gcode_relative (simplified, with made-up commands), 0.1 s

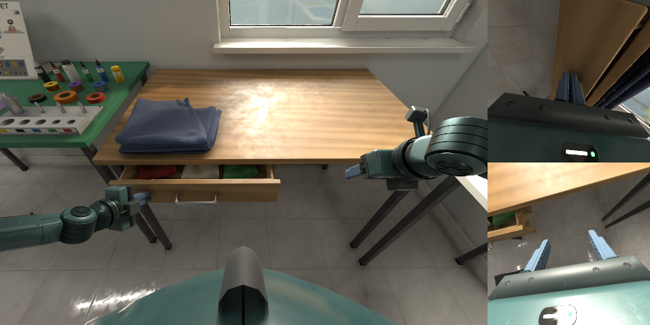R 424 -283 868, 52 0 -85, 0 -100 1, 73. L 484 297 694, 76 -25 -60, 62 0 78, 4. Base. Head 0 46. Camera 110 0 1228, 70 0 -72, 0 -100 0

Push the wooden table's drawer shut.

T2 G91 G1 X8.0 Y0.0 Z0.1 A0.0 B0.0 C0.0 S7.0
